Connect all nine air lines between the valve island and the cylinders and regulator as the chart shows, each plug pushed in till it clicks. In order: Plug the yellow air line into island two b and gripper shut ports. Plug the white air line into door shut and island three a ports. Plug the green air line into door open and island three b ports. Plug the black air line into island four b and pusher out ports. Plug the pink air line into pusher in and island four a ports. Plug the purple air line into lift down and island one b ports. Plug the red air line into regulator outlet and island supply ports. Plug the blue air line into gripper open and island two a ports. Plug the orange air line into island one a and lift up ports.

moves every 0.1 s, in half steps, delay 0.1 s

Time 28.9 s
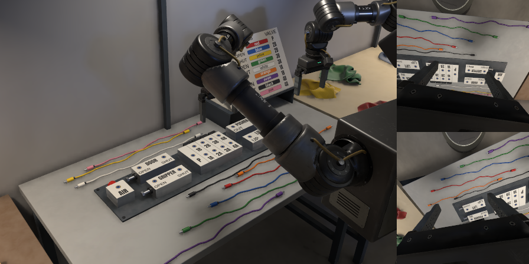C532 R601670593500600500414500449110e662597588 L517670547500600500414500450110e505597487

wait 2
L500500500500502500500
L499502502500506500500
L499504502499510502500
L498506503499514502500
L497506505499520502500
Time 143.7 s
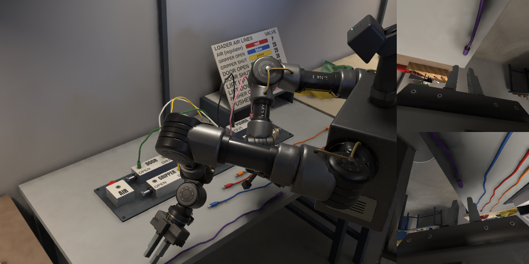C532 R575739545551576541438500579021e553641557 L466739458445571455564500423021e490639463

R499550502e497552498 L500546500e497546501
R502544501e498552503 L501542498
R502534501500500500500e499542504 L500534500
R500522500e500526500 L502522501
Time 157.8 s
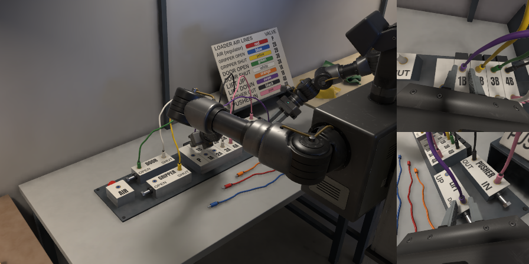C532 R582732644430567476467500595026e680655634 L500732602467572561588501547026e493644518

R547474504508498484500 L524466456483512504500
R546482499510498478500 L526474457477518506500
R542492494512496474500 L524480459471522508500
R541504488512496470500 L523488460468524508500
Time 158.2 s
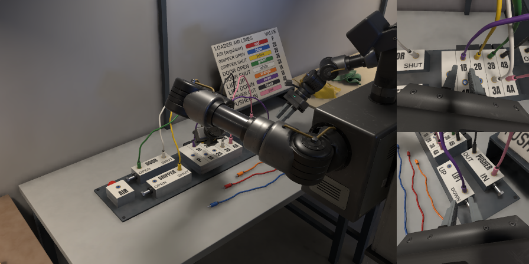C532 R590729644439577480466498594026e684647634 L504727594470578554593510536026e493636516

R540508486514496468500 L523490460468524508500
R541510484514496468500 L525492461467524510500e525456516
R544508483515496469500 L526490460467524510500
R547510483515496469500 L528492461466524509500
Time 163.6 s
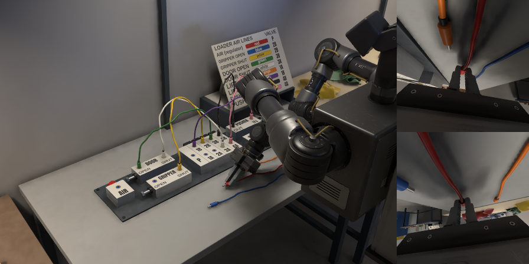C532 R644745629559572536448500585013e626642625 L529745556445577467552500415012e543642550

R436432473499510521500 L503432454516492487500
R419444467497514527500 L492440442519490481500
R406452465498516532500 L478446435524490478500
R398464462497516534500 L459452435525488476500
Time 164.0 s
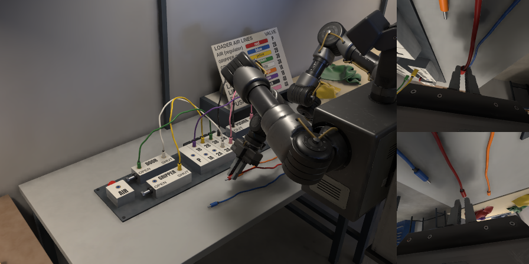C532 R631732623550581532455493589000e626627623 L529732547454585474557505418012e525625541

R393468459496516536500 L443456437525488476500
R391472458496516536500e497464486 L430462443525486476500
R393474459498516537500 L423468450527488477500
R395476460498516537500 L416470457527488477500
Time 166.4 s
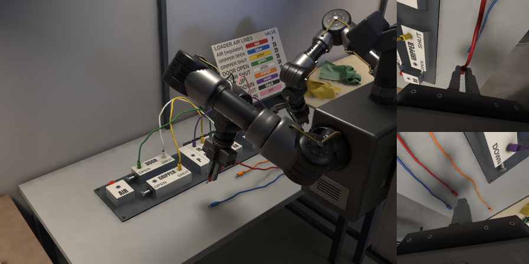C532 R602724612524594524473483595000e625619619 L512721532476597494567512427012e493615507

R503494499499498497526
R507490497500494493500
R512490493502490487500
R517494489502488482500
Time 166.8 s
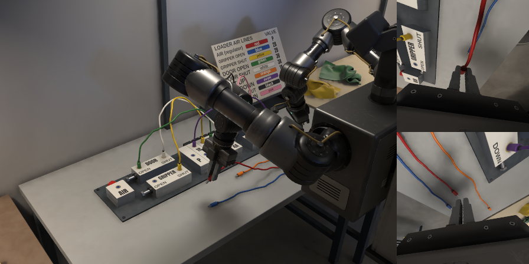C532 R604723612528593525469484594026e623618618 L512721532476597494567512427012e493615507

R520502487504484476500e451494468
R525510488504482472500e436496456
R525520488505480470500e431512455
R523528491505480470500
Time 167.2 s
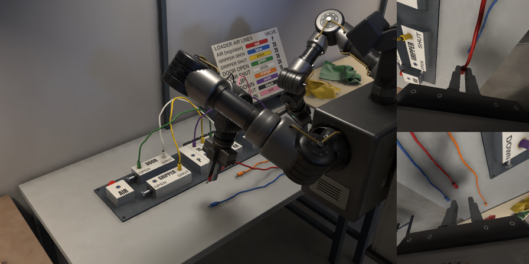C532 R608724609539587531457487590026e612619611 L512721532476597494567512427012e493615507

R522534495504480469500
R521534501502480471500e439542458
R518530502503482473500e441532452
R512524503504486479500e452528459
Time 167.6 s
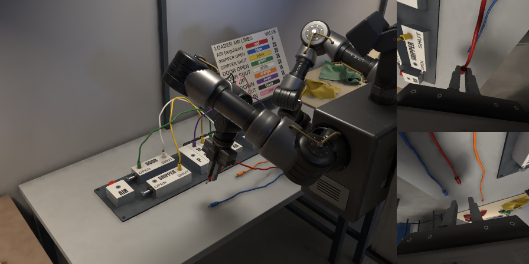C532 R612731609552575540442497581026e599627602 L512721532476597494567511427012e493615507

R508516503503490485500
R507512504502494489500
R505506503501496496500
hold
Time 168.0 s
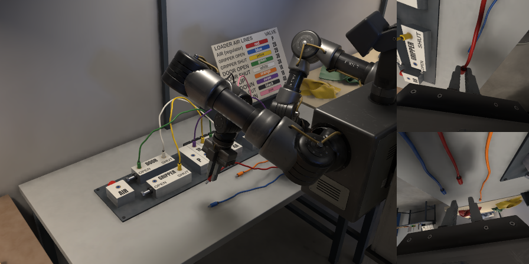C532 R613734610556570544438500578026e595631599 L512721532476597494567512427012e493615507

hold
hold
R500506500500500500495
R502516501
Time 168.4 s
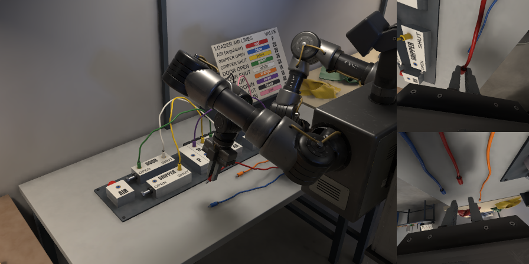C532 R614734610555570544437500578026e595632599 L512721532476597494567512427012e493615507

R503530502
R504540505
R504548505
R502552504e498552506
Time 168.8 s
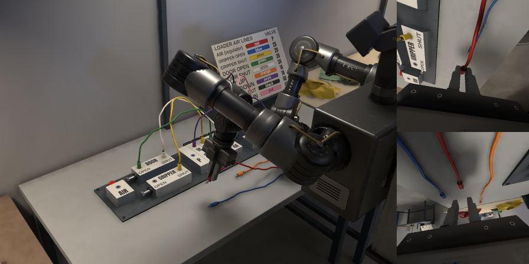C532 R614740610556570544437500578021e594639600 L512721532476597494567512427012e493615507

R502546501e502548508
R502536501e503538509
R500522500e503526507
R500514500
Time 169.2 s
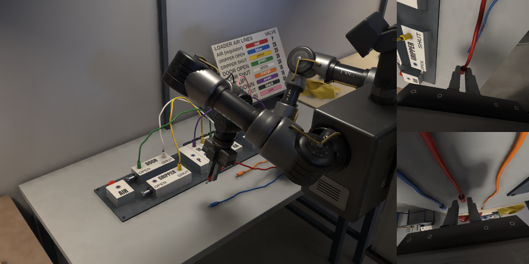C532 R614749611556570544438500578021e595647601 L512721532476597494567512427012e493614507

hold
hold
R500502500500500500479
hold
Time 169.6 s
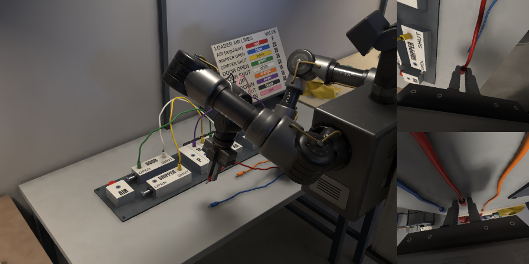C532 R614750611556570544437500578021e595648601 L512721532476597494567512427012e492615507

hold
hold
hold
hold
R501490498
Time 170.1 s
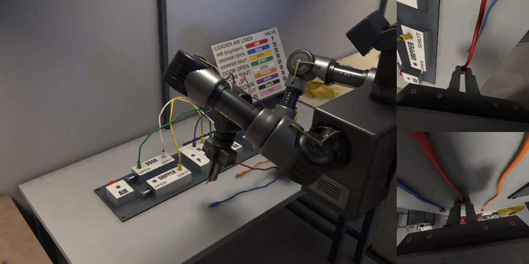C532 R614750611556570544437500578012e595648601 L512721532476597494567512427012e492615507

R498476496499500502500
R495458492499502504500 L496496499503500499500
R491446485499506509500 L489492495505498496500
R485440476499508516500 L479486489510496492500
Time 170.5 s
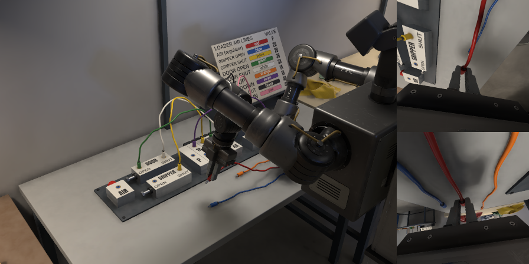C532 R613741609553573543439498579012e596641602 L510720532478597496568512428012e491614505

R480440468497512522500 L469484485512494489500
R472448463496514528500 L458482480515494488500e446516396
R462458459494516532500 L449484479516494487500e444528377
R449464457494518534500 L443488477517492485500
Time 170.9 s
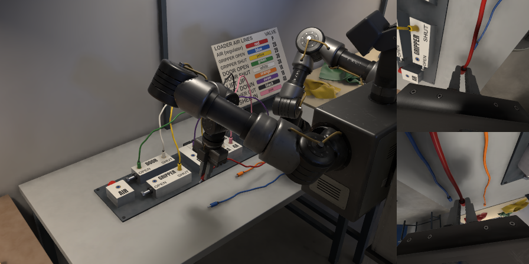C532 R607732601541584536449489585012e602627605 L502717528487599505572513432012e481617485

R437468457494518534500 L440492478518492483500
R426472459494518534500e514460500 L438494479520492484500e467548371
R420476462493518536500e511466498 L438496479519492486500e474556378
R413478465495518537500 L437498480519492486500e487546391
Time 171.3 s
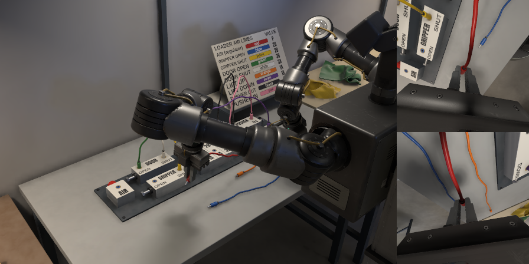C532 R594726593526592529462482591012e605619605 L491716524496599516577513437012e475625459

R408480469495518537500 L437498483519492486500e496536400
R409484472494518534500 L439498484519492486500
R405486474493518536500 L436498485518492483500
R401488476495518537500 L433500485518492483500
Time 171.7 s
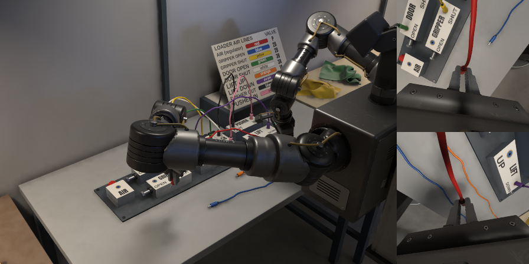C532 R573723587503597522481478596012e605617604 L476716520507595530582512444012e475632441

R399490480496516536500 L434502488519492486500
R396490480496516536500 L433502490519492486500
R397492483495518537500 L432502491519492486500
R397492486495518537500 L429504495519492486500
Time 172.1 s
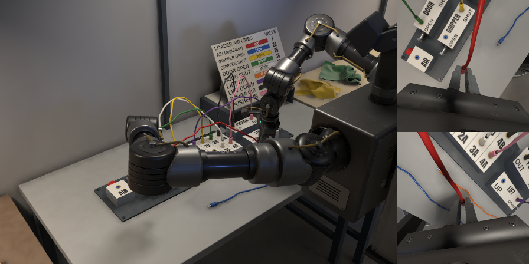C532 R554721583484597520496479598012e603620603 L464716518513590541586510449012e476638432

R399496489495518537500e482520491 L429506499519492486500
R400496492495516537500 L430508502519492486500
R401500495496516536500 L430508505519492486500
R401502498496518536500 L429512511519492486500
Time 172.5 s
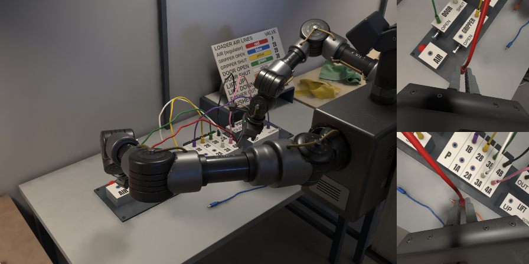C532 R531720581461590520515485598012e599625601 L448718518520581555590507456012e475642433

R402504501495518537500 L429514518518492483500
R409510505495516537500 L433520526517492485500
R415514509496516536500 L438522533519492486500
R426514511497516534500 L444522538518492488500
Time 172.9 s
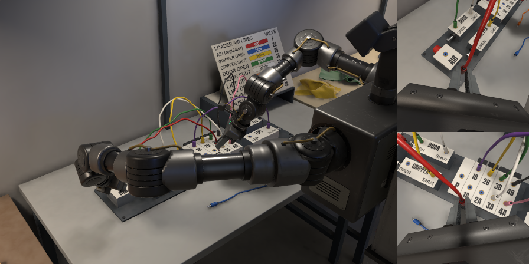C532 R515722581445580522528493596012e595634600 L436721522525572564592503460012e473647444

R439514510498514529500 L455518535514494490500
R458512509499510521500 L470514528510496492500
R476508508498506513500 L482510520506496494500
R491504503 L493504510
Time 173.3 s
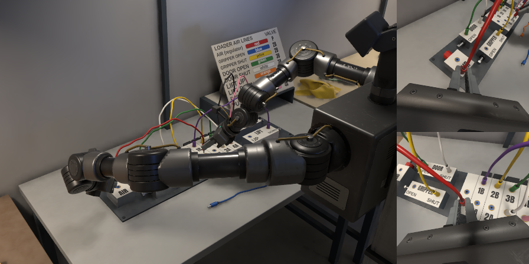C532 R505724583435572526536499593012e593642599 L428725528528566570593500464012e472654455

L499500504
hold
hold
hold
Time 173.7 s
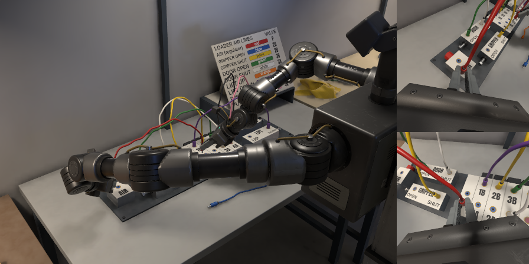C532 R505724583434571526536500593012e593642599 L428725529527565571593500464012e472655455

hold
hold
hold
R502500501
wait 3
R496502502 L501500506
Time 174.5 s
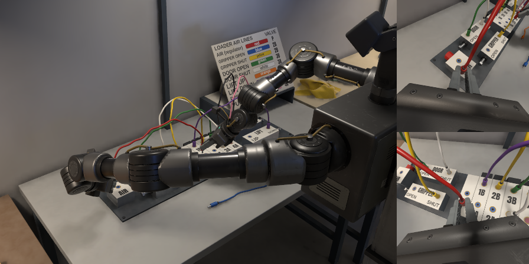C532 R505724583435571526536500593012e593642599 L428725529527565571593500464012e472655455

R491504506 L503502514
R484508513 L505506525
R478512519499500502500e494508494 L506510535
R471516522 L508514543
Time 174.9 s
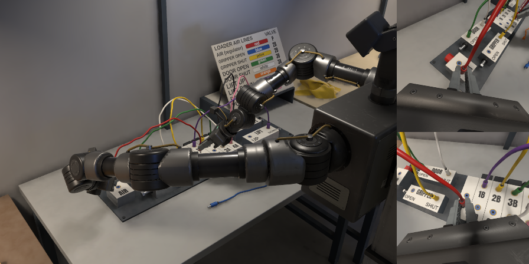C532 R502726586434571526536500593012e593644598 L429726533527565571593500464012e472656459

R470518524 L507518545
R474520521 L507520538
R482522517 L506520528
R490522508 L504520517
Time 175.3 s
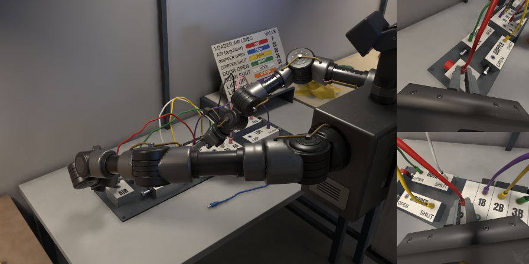C532 R496730590434571525536500593012e591648596 L430730541528565571593500464012e472659465

R496520502e502528501 L503522507
R500520500e505528508 L501520503
R502518501e506526506 L500516500
R503516499 L500514500
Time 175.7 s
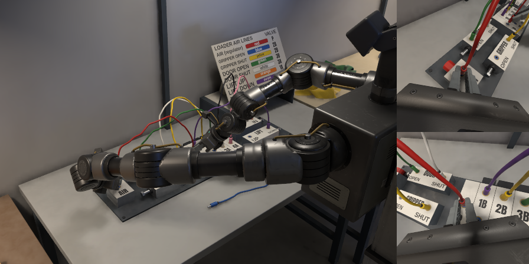C532 R496734590434570526536500593012e591653596 L430734542527565571593500464012e473663468

R502512501 L500512500
hold
hold
hold
R500516500 L500516500
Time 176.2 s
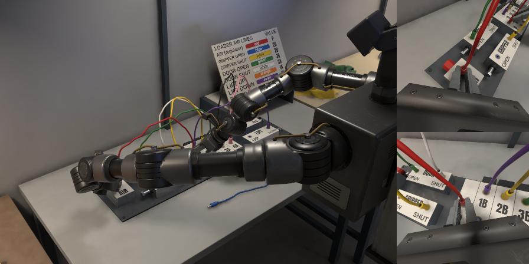C532 R496734590433570526536500593012e592654597 L430734542527565571593500464012e473663468

R500522500 L501524498
R500528500 L500530500
R500530500 L500534500
R503526499 L500530500
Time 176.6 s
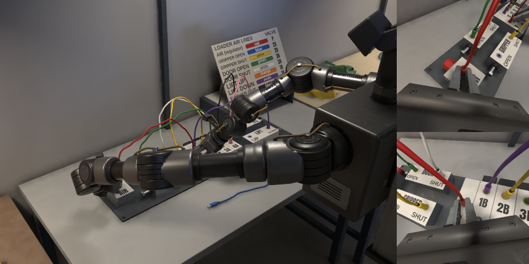C532 R496735590432569526536500593012e591656596 L430736542527564572593501464012e474666470

hold
R500518500 L500520500
R500510500 L500510500
R500502500 L500502500
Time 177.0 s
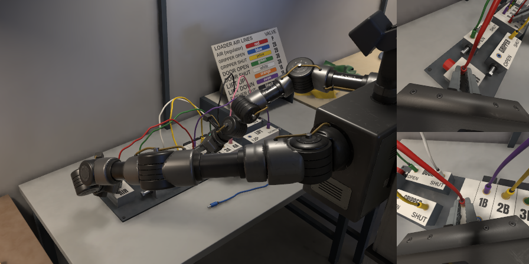C532 R496735590433570526536500593012e591655596 L430736542527564572593500464012e474665469

R501498498 L500496500
R503500499 L500498500
R503504499 L501502498
R503504499500500500500
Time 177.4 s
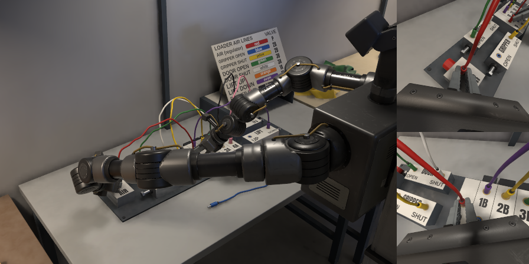C532 R495735590434570526536500593012e592655596 L430736542527565571593500464012e473664469

hold
hold
R500500500500500500500
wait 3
R500500500500500500515 L500504500500500500515
R500500500500500500514 L500504500500500500514
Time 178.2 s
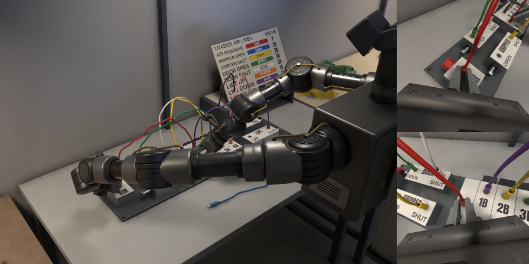C532 R496735590433570526536500593012e592655596 L430736542527565571593500464012e473664468

hold
hold
L500498500
hold
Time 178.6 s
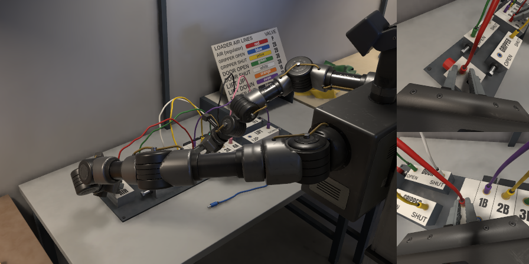C532 R495735590433570526536500593019e592655596 L430736542527565571593500464026e474664469

hold
R507496497 L497494493
R518488495499500497500 L495486485
R533480493501498496500 L496474476496502502500
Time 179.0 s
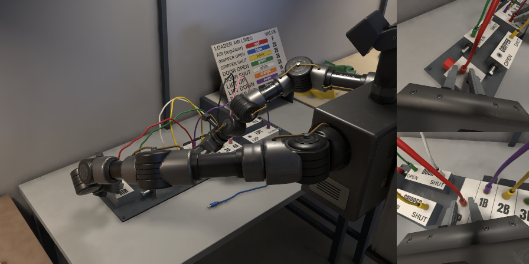C532 R496735590433570526536500593026e592654597 L430736541527565571593500464026e473663467

R547476490500498493500 L501464469494502506500
R563480491502494487500 L512458470489504510500
R580488495501492479500 L526458471484506513500
R589498498501488472500 L544466481479510517500
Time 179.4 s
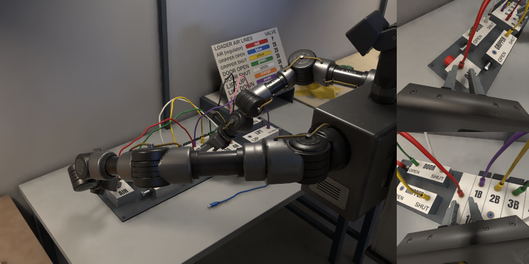C532 R507731588438574524533497594026e596647603 L431729535525570567593502462026e472653459

R595510504503486466500 L557474489474510521500
R598514507502484463500 L567484496470512524500
R600512508502484463500e521460516 L569488497470512524500
R603510510503484462500 L570492498470512524500
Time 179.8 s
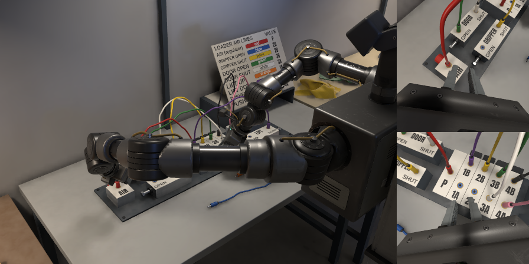C532 R525732589453586521522489597026e601640608 L442724533518584551589509455026e472641453

R603506510503484462500 L570494498473512523500
R603504510503484462500 L570498498473512523500
R605502511502484463500 L570500498471512522500
R607502512502484463500 L572500499470512524500
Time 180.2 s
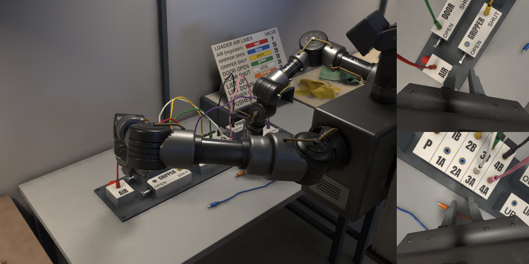C532 R546733591474595519508482598026e605634610 L456723533506594533583514446026e473634456

R607504512503484462500 L572500499470512524500
R607504512503484462500 L572502499472510525500e509476568
R608504510503484462500 L572502496472510525500e511486579
R608504510502486461500 L572504496471512522500
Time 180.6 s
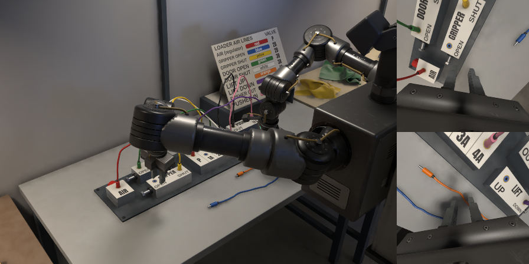C532 R567734593495598520492480598026e608630612 L471723532492599514576515437026e474629469

R607504512503484462500e503486499 L570506498471512522500
R606502514502484463500e501490498 L569506500472512525500e538472618
R606502514502484463500e499496497 L570508498472510525500e550476628
R606504514503486462500 L570508498470510524500e565480638
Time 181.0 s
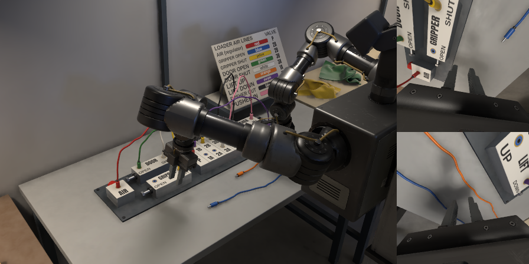C532 R591734596520595523474482595026e609628612 L487725532473596494567514427026e481625492

R601504513503484462500 L570510498470510524500e579486639
R600502515503484462500 L570512498472512525500e600484644
R597502516502484463500e483500486 L569516497473512523500e617490638
R597500516502486463500e479500481 L566518498471510522500e622506627
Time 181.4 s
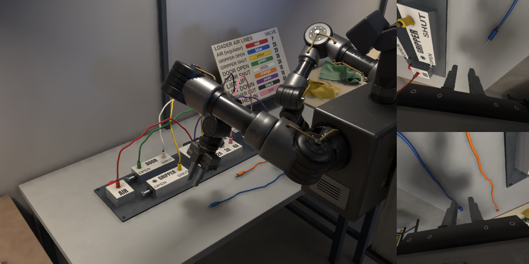C532 R611735600541587529460489591026e607629611 L500727532457588479559509420026e500622520

R594498516504484464500e479512484 L564522497471510522500e629524617
R584498514503486466500e485524493 L554526497474510521500e617538595
R571500513502488471500e487528494 L544528498478510519500e596548572
R551500509501492479500 L532522499484506513500e566544545
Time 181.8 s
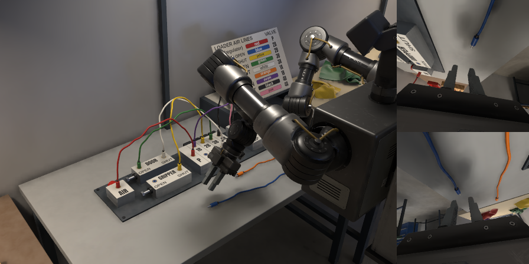C532 R627735603555576535451496587026e604633609 L511732531444576468553503415026e523629540

R533498505502494487500 L520516499489504510500
R516498501
R507500500501498496500 L503504499
R502500501
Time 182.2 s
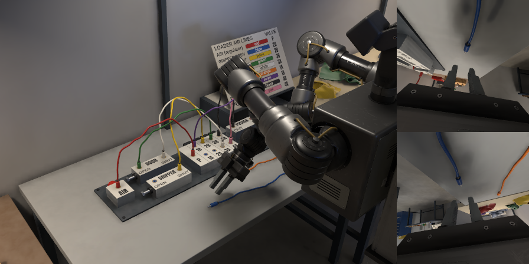C532 R633735604560571537447500585026e603635609 L514734531439571464551500414026e529633544

hold
hold
R500506500500500500495 L501506498500500500495
R500516500 L501516498
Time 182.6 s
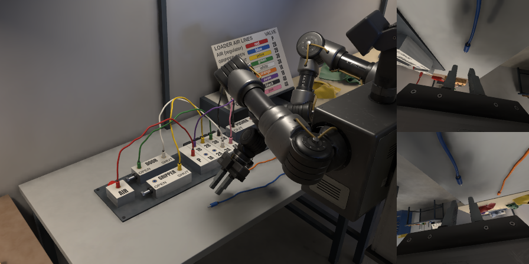C532 R633735604560571537447500585026e603636609 L514735531439571465551501414026e529634544

R500530500 L500530500500498500500
R500540500502502501506 L500540500
R500546500 L500548500
R499548502 L500548500
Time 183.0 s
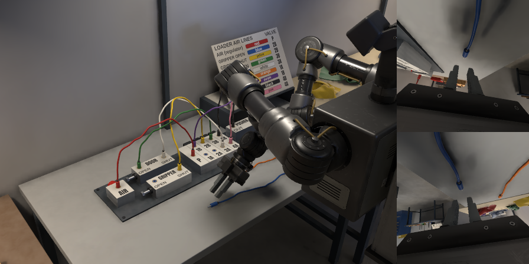C532 R633741604560570537448500585021e602643609 L515741531440571464552500414021e529641545

R500542500 L502542501500498500500
R500534500 L501534498
R498522499 L500522500500500500500
R498514499 L500514500
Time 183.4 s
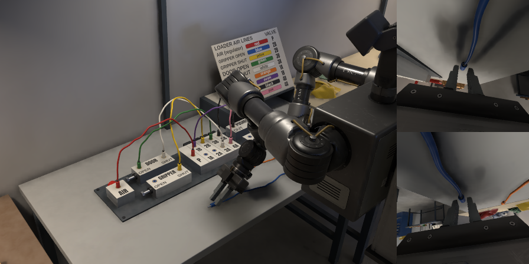C532 R633750604560570537448499585021e601650608 L515750531440571463552500415021e530648546

R500506500
hold
hold
R500504500499500502479 L501504498500500500479
hold
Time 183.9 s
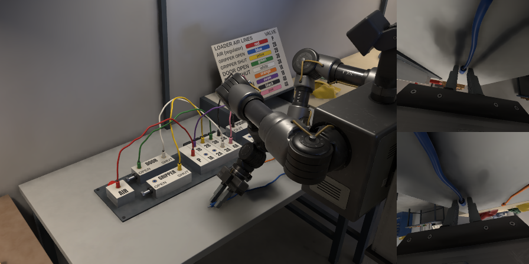C532 R633750604560570538448499585021e601650608 L515750531439571463552500415021e530648546

hold
hold
hold
hold
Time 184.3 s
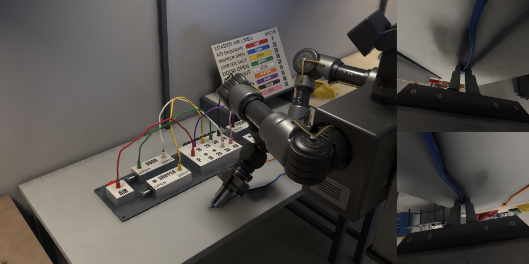C532 R633750604560571537448500585012e601650608 L515750531439570463552500415012e530649546

L498504503
hold
hold
R499492502 L499492504
R496478499 L501478506501500498500
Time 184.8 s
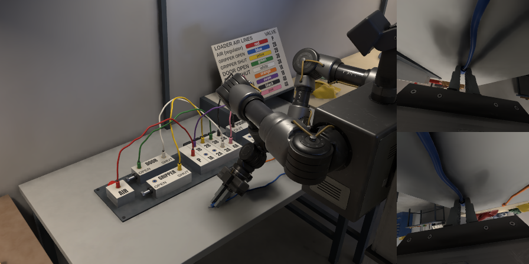C532 R633750604560571537448499585012e601650608 L515750531439571463552500415012e530648546

R492458497499502504500 L501458503502498497500
R487444491499506509500 L501448503506498494500
R482434488500510514500e516418505 L493448500511494490500
R474436485500512522500e523416505 L487458501516492487500
